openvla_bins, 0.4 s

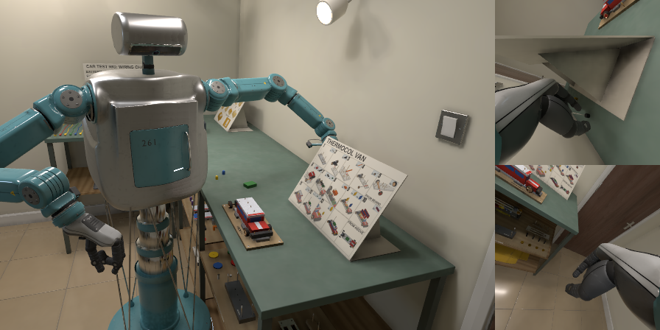R -315 231 742, -4 94 35, 99 8 -11, 8, tips 16 30 124, 15 63 125, 7 44 75. L 374 48 1361, 31 93 20, 5 -22 97, 14, tips 15 -26 124, 15 -67 125, 7 -43 74. Base. Camera 600, 4 -94 -35

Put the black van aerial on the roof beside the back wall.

128 128 128 128 128 128 21 128 128 128 128 128 128 128 128 128 154 159 95 133 151 107 38 128 128 128 128 128 128 128 128 128 128 128 128
